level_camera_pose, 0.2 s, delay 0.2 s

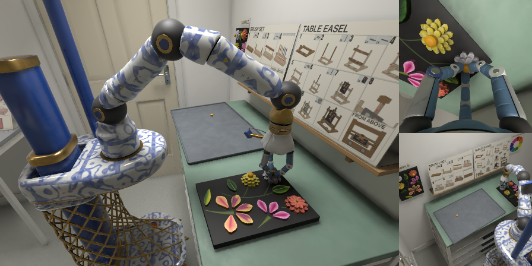R 213 419 476, 0 100 0, 89 0 46, 11, tips 0 -12 146, 13 8 146, -12 6 146. Base. Camera 470, -3 49 87, 100 6 0
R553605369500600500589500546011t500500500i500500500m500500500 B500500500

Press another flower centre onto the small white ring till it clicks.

R553604369500600500589500546018t500497500i503501500m497501500
